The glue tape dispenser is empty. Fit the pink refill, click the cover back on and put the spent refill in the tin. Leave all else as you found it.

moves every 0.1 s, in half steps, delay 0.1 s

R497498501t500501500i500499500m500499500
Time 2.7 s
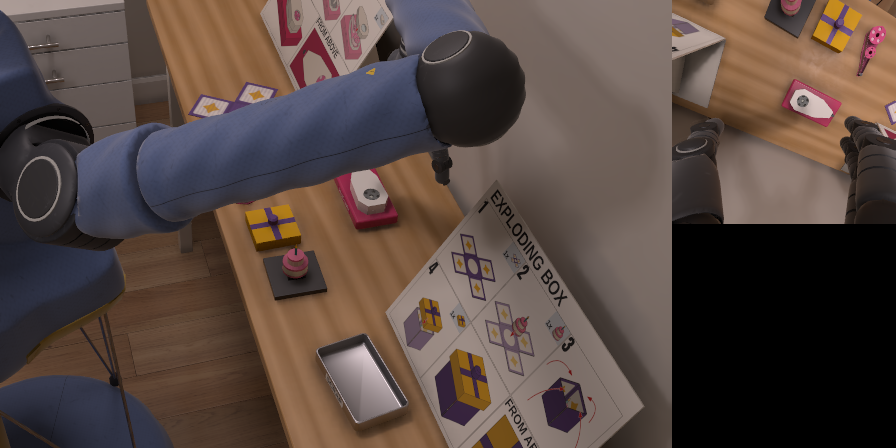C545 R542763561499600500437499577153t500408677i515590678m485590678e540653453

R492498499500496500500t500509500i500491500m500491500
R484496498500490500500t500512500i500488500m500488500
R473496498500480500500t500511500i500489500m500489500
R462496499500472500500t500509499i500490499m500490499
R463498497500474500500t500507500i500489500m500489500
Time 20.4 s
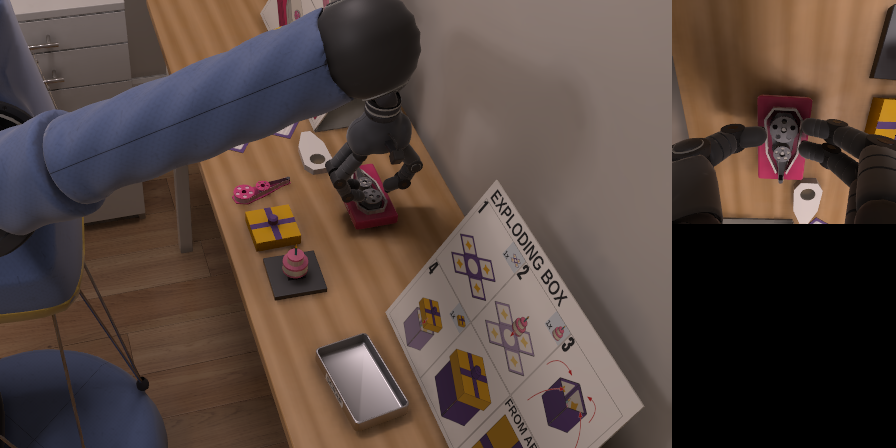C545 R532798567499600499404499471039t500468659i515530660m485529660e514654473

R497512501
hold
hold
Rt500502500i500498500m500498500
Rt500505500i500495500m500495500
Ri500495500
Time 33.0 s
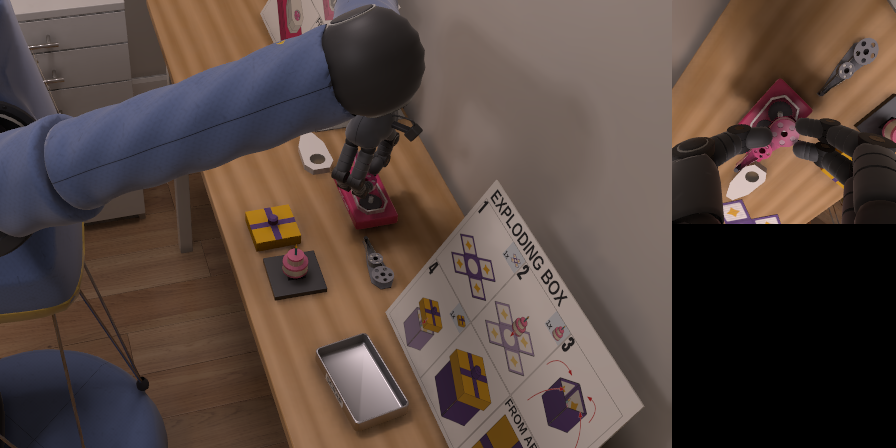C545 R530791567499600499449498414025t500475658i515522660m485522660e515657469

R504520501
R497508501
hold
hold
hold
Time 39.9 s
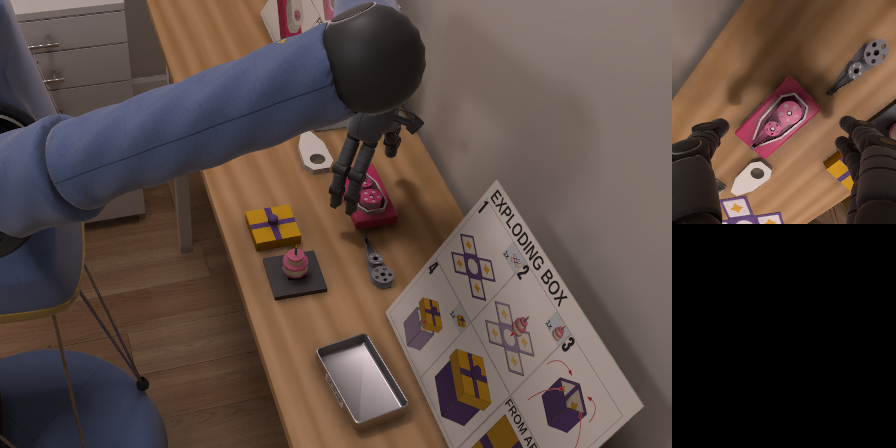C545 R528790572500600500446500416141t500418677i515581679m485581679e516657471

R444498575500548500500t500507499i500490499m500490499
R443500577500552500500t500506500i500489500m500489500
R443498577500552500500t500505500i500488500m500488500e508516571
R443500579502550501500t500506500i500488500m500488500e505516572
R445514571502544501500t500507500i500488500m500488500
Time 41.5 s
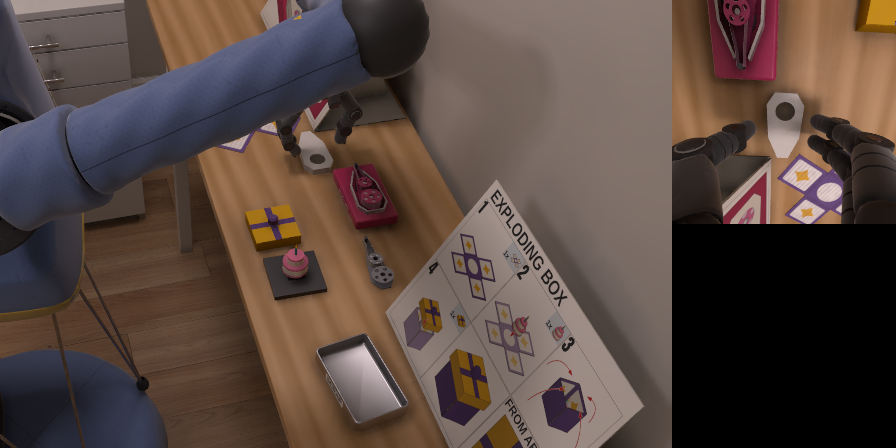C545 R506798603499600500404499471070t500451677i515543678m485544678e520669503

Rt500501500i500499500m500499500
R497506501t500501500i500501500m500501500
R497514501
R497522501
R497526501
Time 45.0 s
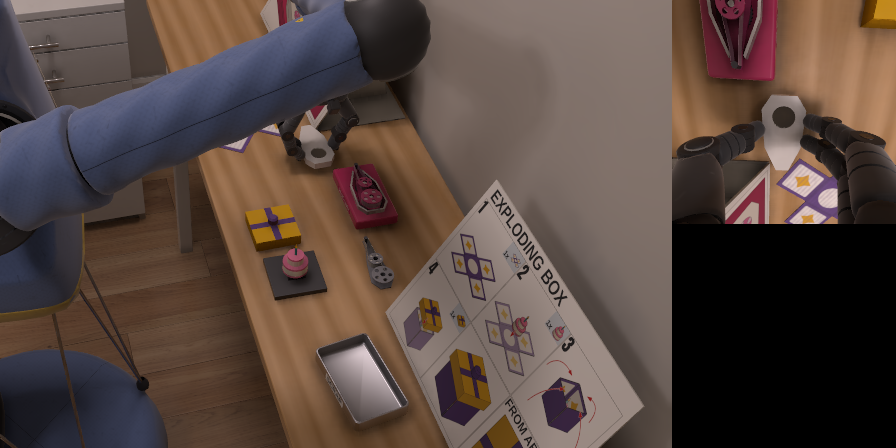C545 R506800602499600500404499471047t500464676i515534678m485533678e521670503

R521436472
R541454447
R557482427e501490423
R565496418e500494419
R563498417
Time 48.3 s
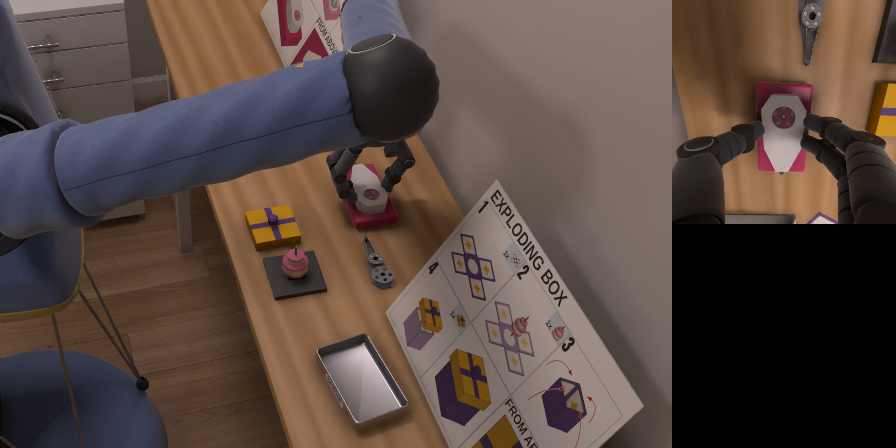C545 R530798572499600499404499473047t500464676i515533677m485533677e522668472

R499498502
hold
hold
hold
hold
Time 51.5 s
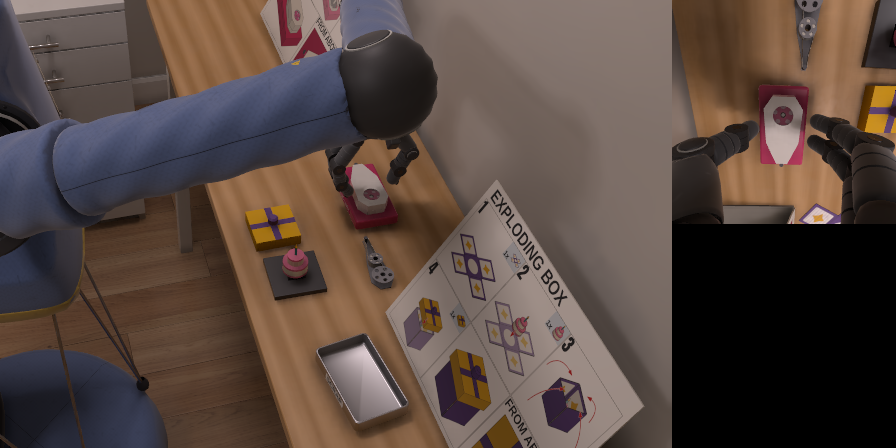C545 R530792570499600499404499473066t500455676i515543678m485543678e520665470

R509490414500498500500e485496415
R512496400e483502402
R510500399500498500500e483508404
R508510405500498500500e482514410
R508522415e486520424
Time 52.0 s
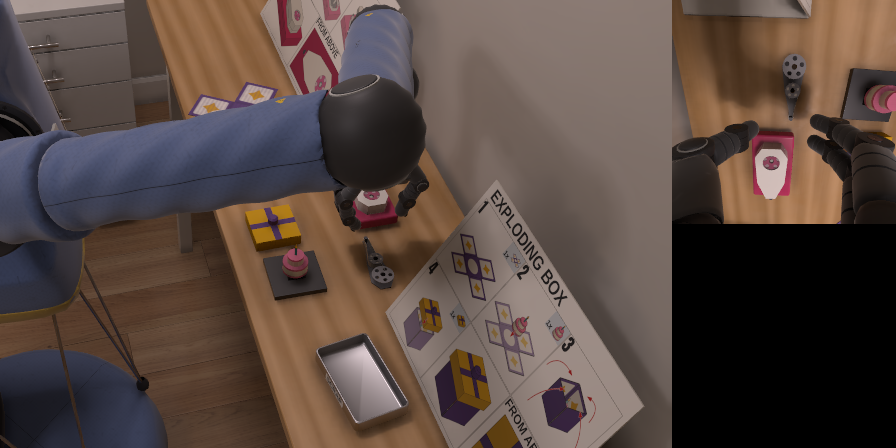C545 R533790545499600500404499471066t500455676i515543678m485543678e515664447

R504534448
R499536485
R497524501
hold
R497498501
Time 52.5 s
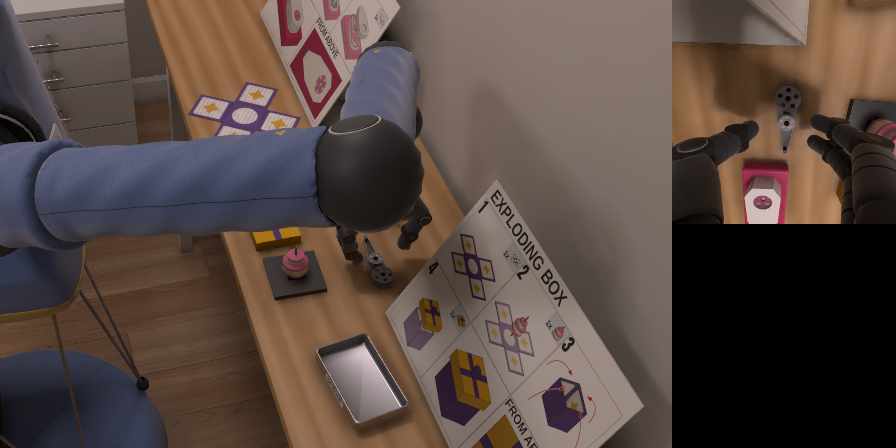C545 R534798536499600500404499471066t500455676i515543678m485543678e515669437

hold
hold
hold
Rt500504500i500496500m500496500
Rt500512500i500488500m500488500
Rm500488500
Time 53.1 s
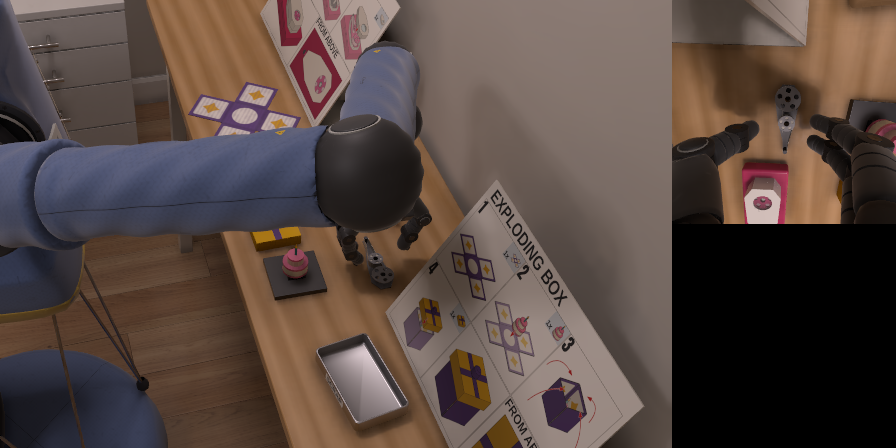C545 R534798536499600500404499471063t500457676i515542678m485542678e515669437

Rt500511500i500489500m500489500
Rt500505499i500496499m500495499
Rt500502500i500497500m500496500
Rt500504499i500496499m500496499
Rt500510498i500492499m500491498
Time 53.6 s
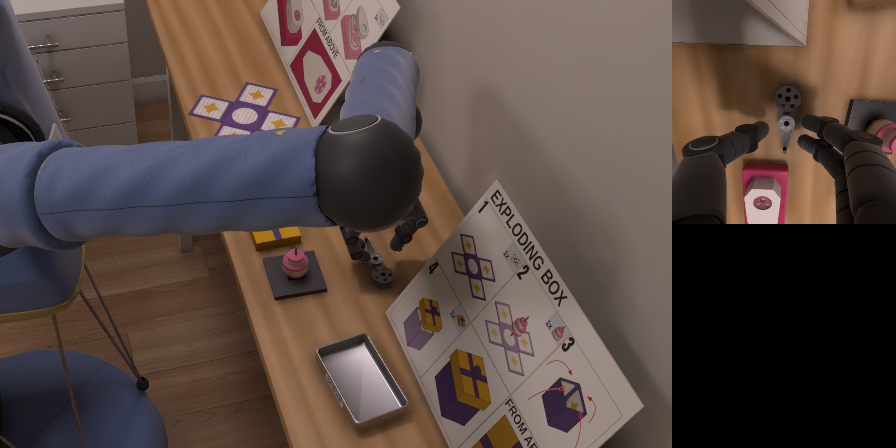C545 R534798536499600500404499471039t500469676i515530678m485529678e515669437

R497498501t500501500i500499500m500498500
R496504500500498500500t500498501i500501501m500502501
R493512497
R493520497
R496524500
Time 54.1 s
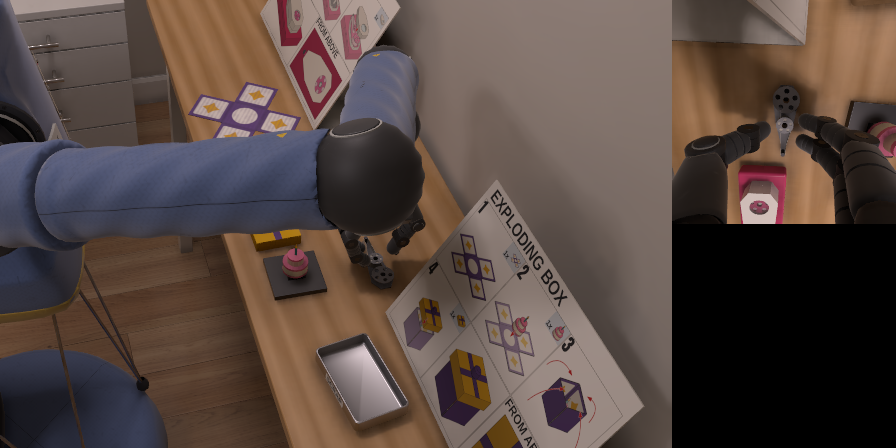C545 R534800535499600500404499471035t500471676i515528678m485528678e515670437

R497520501
R497514501
R497506501
hold
hold
Rt500504500i500495500m500495500
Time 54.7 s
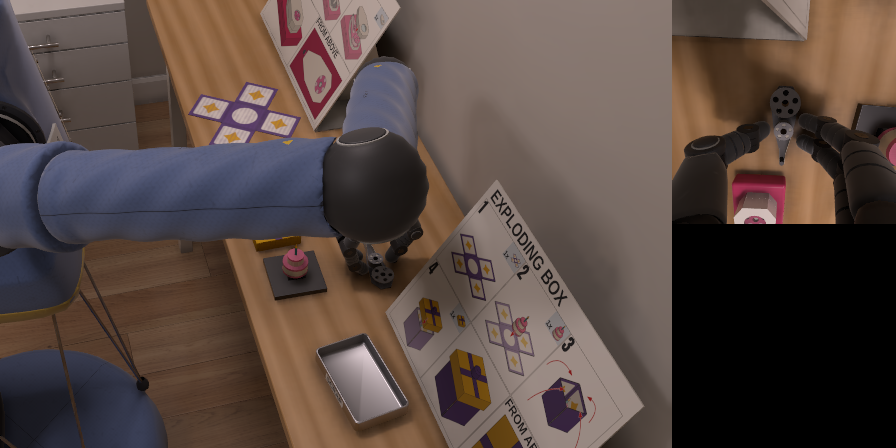C545 R533805535499600500404499471035t500470676i515528678m485528678e517673437

hold
Rt500505500i500495500
Rt500505500i500495500m500495500
Ri500495500m500495500
Rt500505500i500495500m500495500
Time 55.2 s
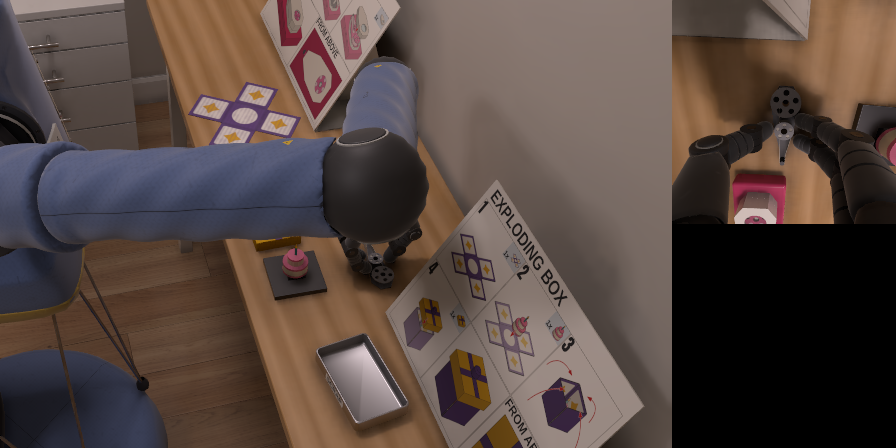C545 R533805535499600500404499471025t500475676i515522678m485523678e516673437

Rt500505500i500495500m500495500
Rt500505500i500495500m500495500
Rt500499500i500494500m500500499
R497502501t500503499i500498499m500497499
Rt500506497i500497498m500495498
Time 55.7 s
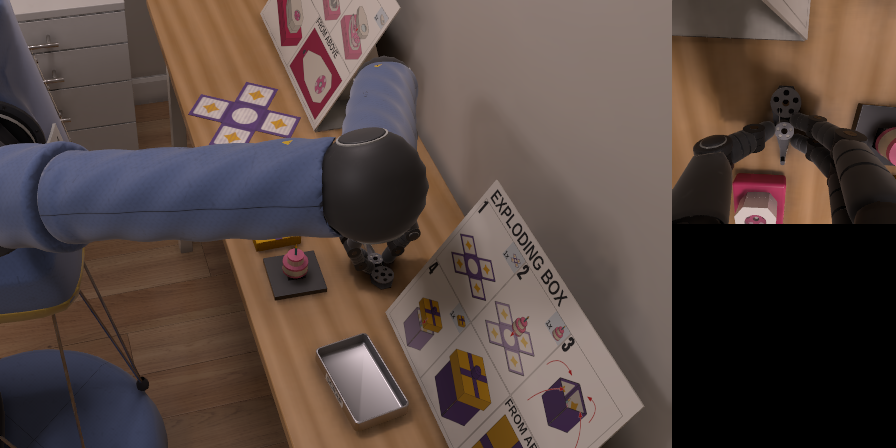C545 R533804535499600500404499471019t500477677i515516679m485520678e516673437

Rt500510497i500496498m500492498
R497500501t500509497m500493498
R497498501
R497496501
R497492501
R497488501
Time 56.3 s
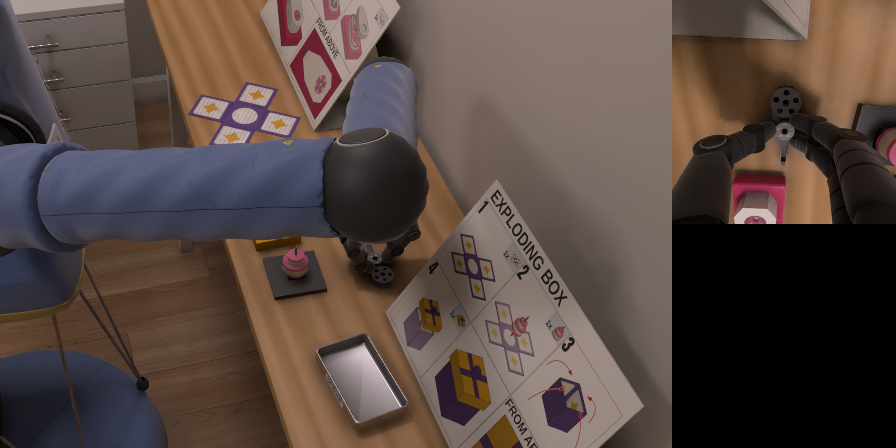C545 R533805535499600500404499471018t500478676i515517678m485520678e516673437

R497486501
R497480501e494488500
R499470502
R495454496500498500500
R489434485
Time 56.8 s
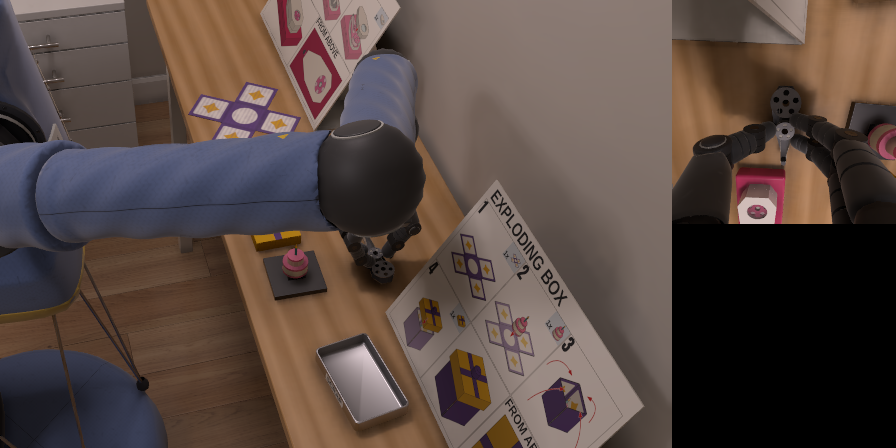C545 R533800535499600500404499470017t500478676i515517678m485520678e515670437

R477434466500498500500
R462448441500496500500e455474432
R455466419498494499500
R462478409498494499500
R472488404499494502500
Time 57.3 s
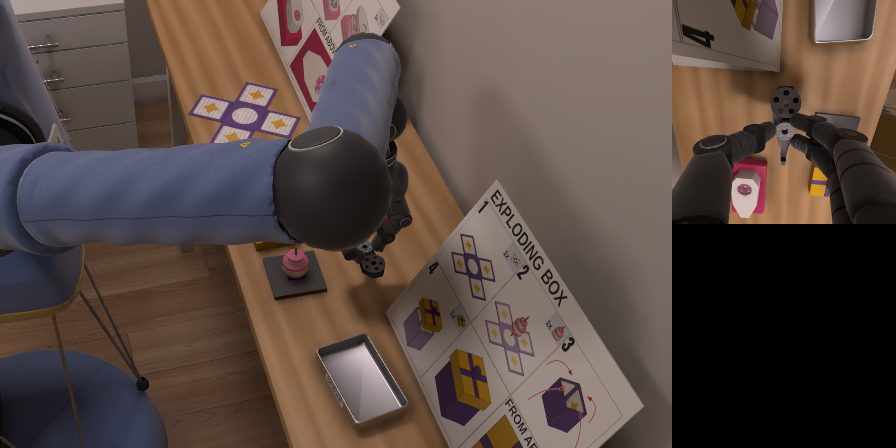C545 R526786522500600500406500467017t500479676i515517678m485520678e504663421

R481496401499494502500e447520403
R486500401497494501500e444522409
R488500400497494501500e443530408
R497506399498494499500e443538412
R509514401498494499500e447542420
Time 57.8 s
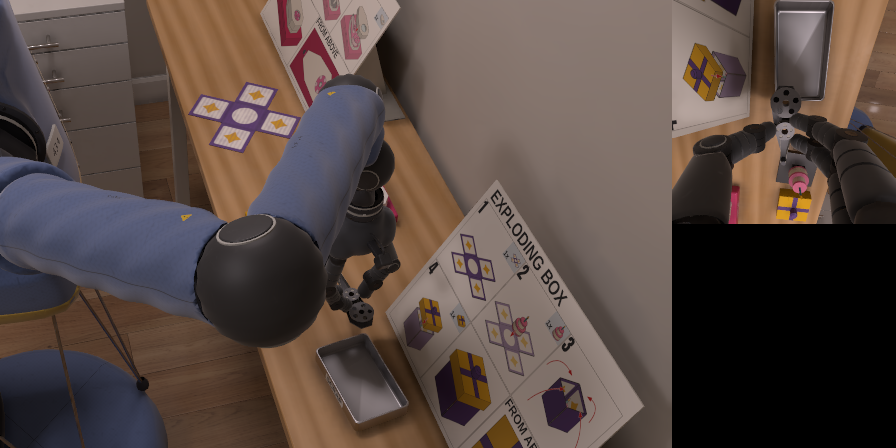C545 R522785495500600501408500462017t500479676i515517678m485520678e488669395

R517524410497494501500
R521532427497496501500
R516536451
R507534477496498499500
R500524496
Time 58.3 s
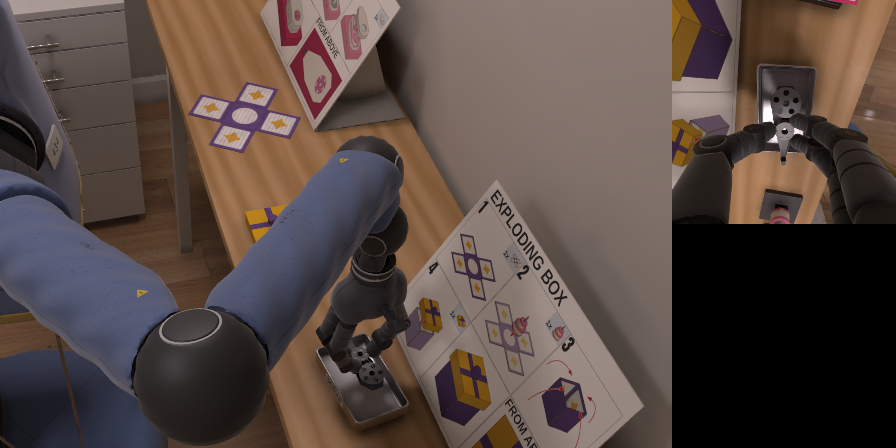C545 R526792473499600501409500458017t500479676i515517678m485520678e478680379

hold
hold
hold
hold
R499498502
hold
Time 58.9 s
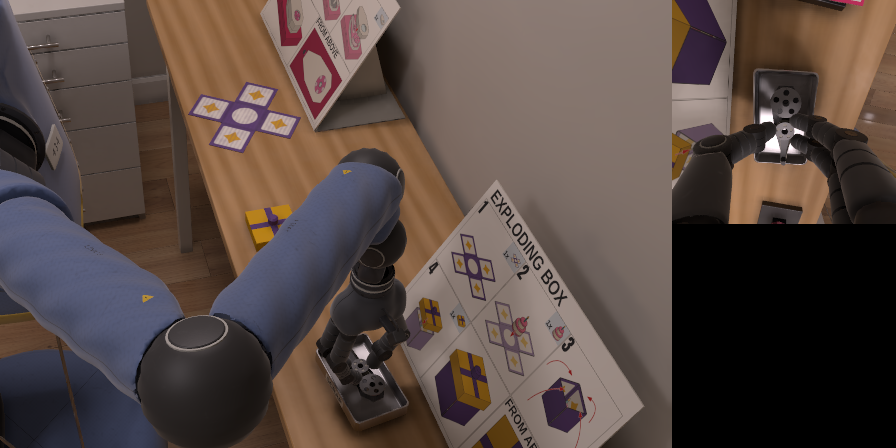C545 R526796472500600500410500457017t500479676i515517678m485520678e479681379

hold
hold
R498504499e496506492
R501512498e498508493
R501520498e501514492
R500524500e503514493
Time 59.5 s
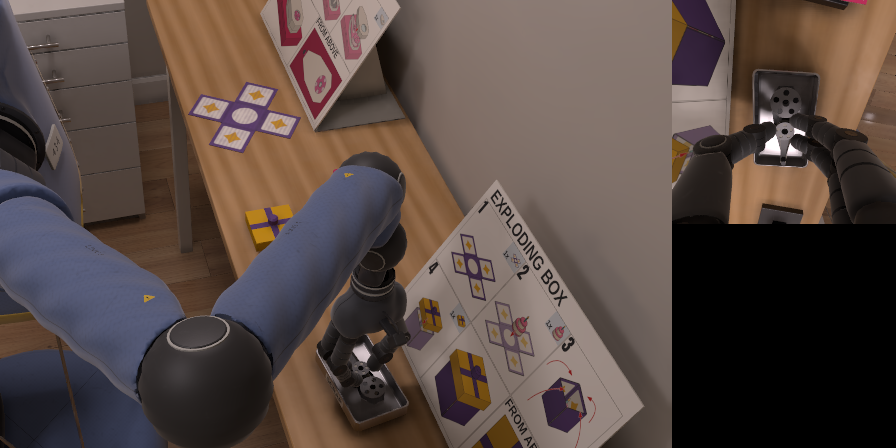C545 R527798471500600500410500457017t500479676i515517678m485520678e479682379

R498520499501500498500e500516494
R497514501e498512493
hold
hold
R497498501500500500500t500505499i500496499m500494498
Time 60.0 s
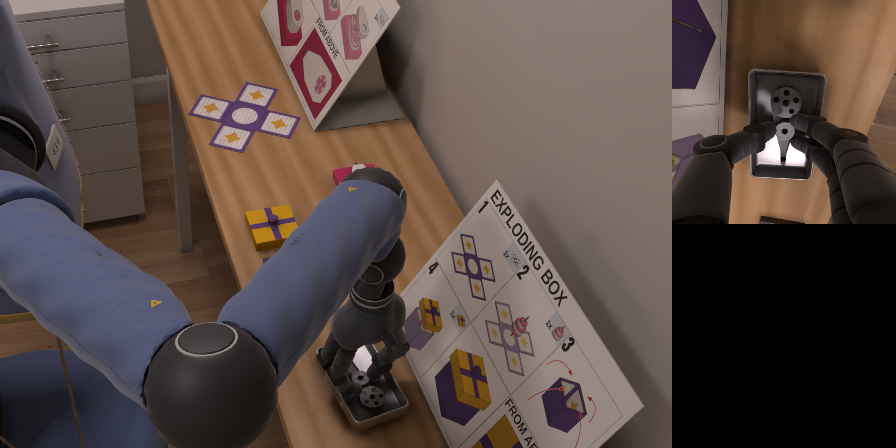C545 R527803471500600500410500457017t500479676i515517678m485520678e480684379

R497496501t500502499i500499499m500498499
R497494501t500499500i500501500m500501500
R497490501t500498500i500502500m500502500
R497486501t500497500i500504500m500504500
R499480502t500496500i500505500m500504500
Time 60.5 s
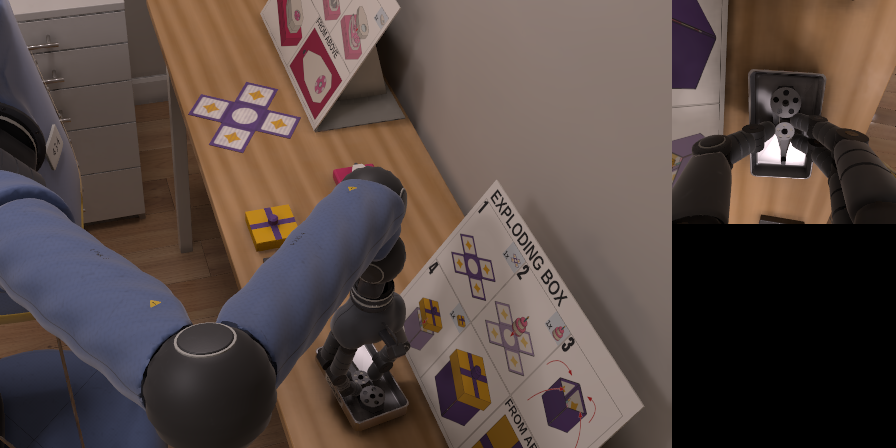C545 R527802471500600500410500457020t500477677i515518678m485521678e480684379

R499468504t500488500i500515500m500512500
R497456503t500481500i500521500m500518500
R490438505t500475500i500527500m500524500
R478426509t500482500m500519500e478472496
R462432516e478470496
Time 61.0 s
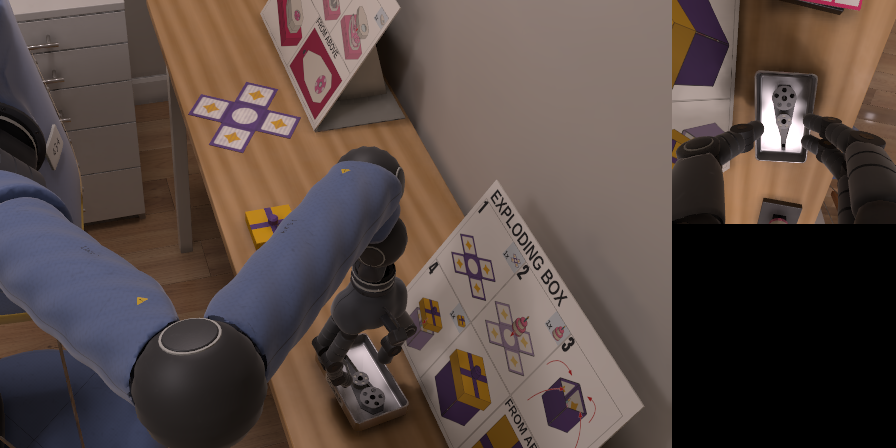C545 R526792471500600500410501457058t500458677i515538678m485539679e477680378

R449448522i500505500e482478497
R454464519
R467478513
R483488506
hold
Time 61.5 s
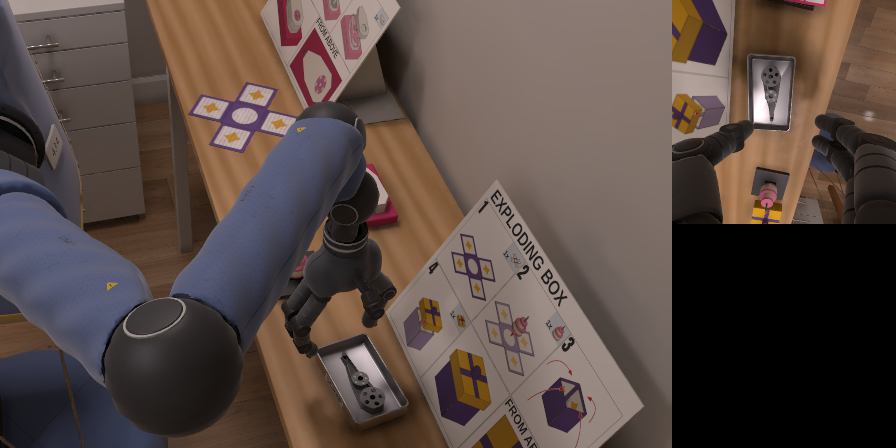C545 R516780475501600500410501457080t500448677i515550678m485550678e473674377

hold
hold
hold
hold
hold
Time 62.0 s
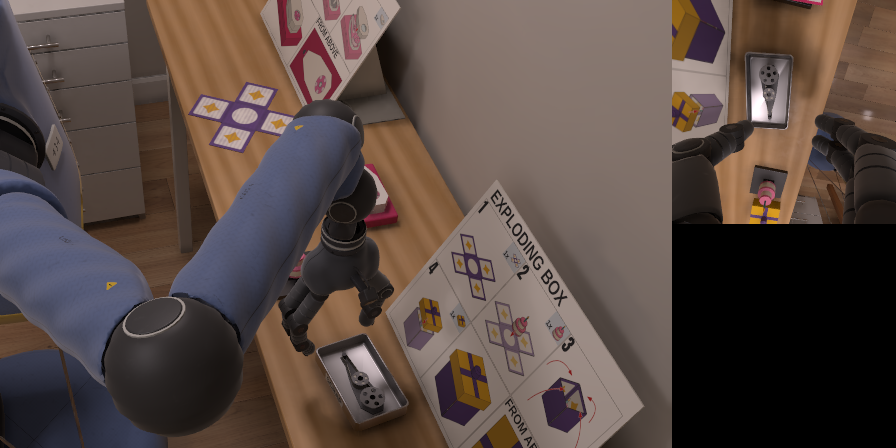C545 R515779475500600500410500457080t500448677i515550678m485550678e472674378

hold
hold
hold
hold
hold
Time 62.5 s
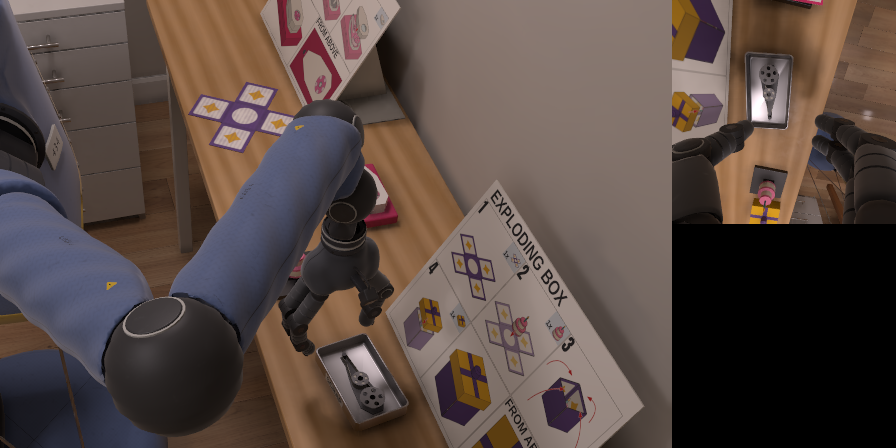C545 R515779475500600500410500457080t500448677i515550678m485550678e472674378

done
